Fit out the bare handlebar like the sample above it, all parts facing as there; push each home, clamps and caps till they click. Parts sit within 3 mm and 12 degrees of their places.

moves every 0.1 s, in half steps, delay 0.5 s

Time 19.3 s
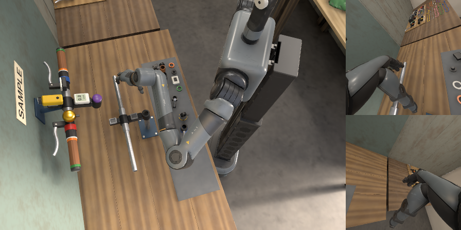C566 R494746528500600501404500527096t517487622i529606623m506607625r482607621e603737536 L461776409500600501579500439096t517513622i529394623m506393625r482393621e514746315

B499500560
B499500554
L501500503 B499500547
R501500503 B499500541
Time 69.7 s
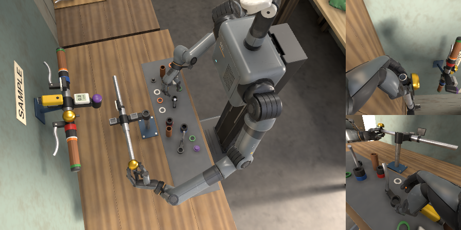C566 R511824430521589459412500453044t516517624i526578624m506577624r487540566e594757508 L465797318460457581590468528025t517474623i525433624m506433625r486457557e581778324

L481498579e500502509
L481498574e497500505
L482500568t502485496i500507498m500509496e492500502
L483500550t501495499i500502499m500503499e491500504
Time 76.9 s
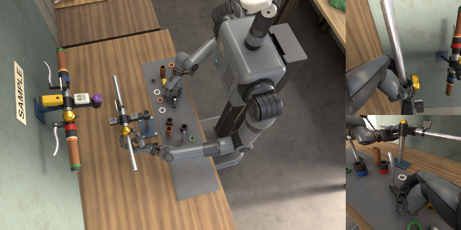C566 R513833426521589459411499454042t517518624i526577624m506576624r487540566e595761503 L455797356442459570581469549044t517484623i526424625m506423624r487460561e587784343

Rt500499500m500495500
Rt501504499i500499500m500499499
Rt501515497i500496499m500495498r500500498
Rt502525493i499492498m500492497r500500497
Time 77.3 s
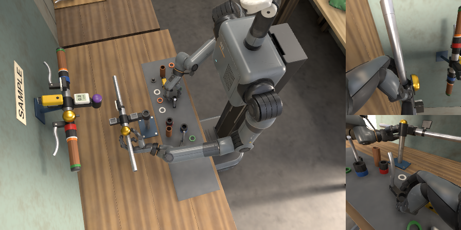C566 R513833426521589459411499454032t516523624i526572624m506571624r487540566e595761503 L455797356442459571581469549046t517484623i526422624m506422624r487460566e587784343

Rt503526492i499489497m500488496
Rt503525492i499488497m500486495r500500497
R500496500r500500497 L500500496502504501500
R500490500i499488497 L500500491503508502500
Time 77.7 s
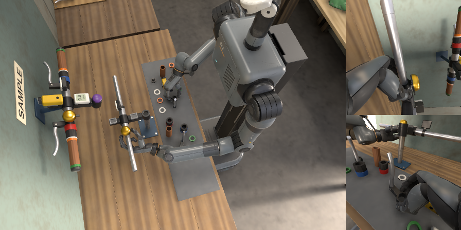C566 R513833426521589459411499454030t517523624i526570624m506568624r487540566e595761503 L455797356442459571581469549045t517484623i526423625m506423624r487460566e587784343

R495480502498502499500r500500497 L502502485503514502500e487494467
R489468507495506497500 L505502475506520501500
R473456519491510492500 L509502457506520501500
R455450530485516487500r500501498 L511502440506520501500
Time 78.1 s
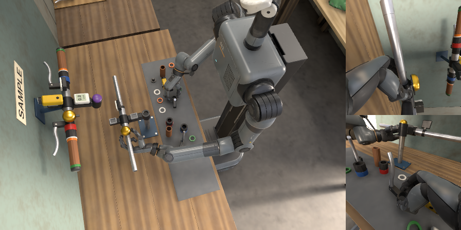C566 R513833426521589459411499454026t516527623i526570624m506569625r487541563e595761503 L455797356442459571582469549045t517484623i526423625m506423624r487460566e587784343

R437448542477524480500 L518500420504514500500
R423448551472528477500 L523500403502508501500
R418450552470528476500r500501498e458498522 L528500390
R416454551468526475500e455506514 L530500386
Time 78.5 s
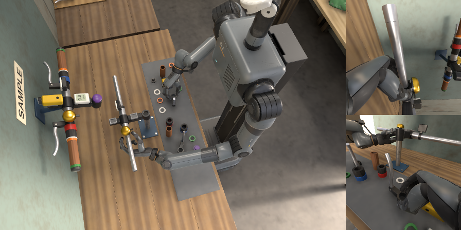C566 R511827427521587456410500457026t516527623i526569624m506569625r487541559e596760504 L456797352452456575587468537045t517484623i526423625m506423624r487460566e584783337

R413456552466526474500 L526500397
R411458551466526471500 L521500415
R412462549464526470500t502517496i500494499m500488496r500501500 L513500441e492484470
R414466546462526469500i500498500m500486495 L508500465e494488478
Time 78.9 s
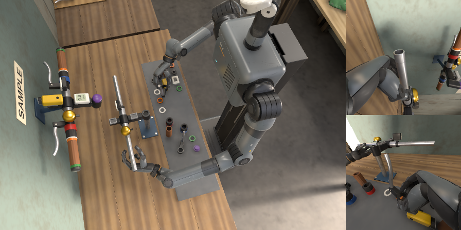C566 R497815436524574437404508473026t516527623i526569624m506569625r487542558e589758510 L461797333459453578590468528045t517484623i526423625m506423624r487460566e582780328

R416470538463526468500t501518494i500497499m500485494 L504500484e497496494
R420474531466524467500t500516495i500498499m500486494 L503500495
R424480524467522465500t500518494i500497499m500485494 L501500498
R427486516467522465500t501521493i500495499m500483493
